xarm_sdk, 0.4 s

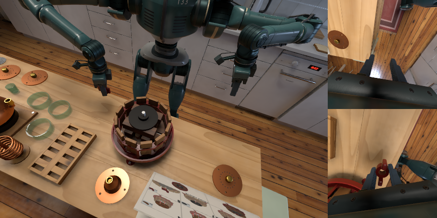R 346 -218 102, 0 -1 -100, -93 -37 0, 31. L 308 336 240, 3 19 -98, -99 16 0, 42. Base. Camera 796 91 653, -60 -2 -80, -18 98 11
right.set_servo_cartesian([346.2, -217.6, 101.8, 179.9, -0.6, -68.0])
right.set_gripper_position(242)
left.set_servo_cartesian([307.9, 336.3, 240.2, 179.9, 11.3, -99.5])
left.set_gripper_position(327)
base.move(0.0, 0.0, 0.0)

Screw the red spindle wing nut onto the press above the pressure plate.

right.set_servo_cartesian([384.2, -155.2, 164.1, 179.9, -0.6, -66.1])
right.set_gripper_position(2)
left.set_servo_cartesian([307.8, 336.3, 240.2, 179.9, 11.3, -99.5])
base.move(0.0, -0.1, 0.0)
